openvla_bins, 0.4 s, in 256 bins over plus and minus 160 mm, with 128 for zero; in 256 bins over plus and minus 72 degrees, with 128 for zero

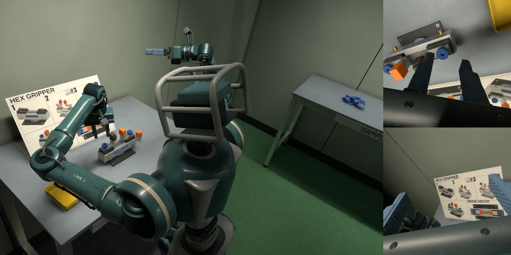R -154 -303 1076, -99 -7 14, 15 -27 95, 110. L -371 28 1112, -10 74 67, -95 14 -29, 36. Base. Camera 916, 16 -80 -58

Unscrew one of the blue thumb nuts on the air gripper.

128 128 128 128 128 128 255 117 144 165 118 138 141 84 128 128 128
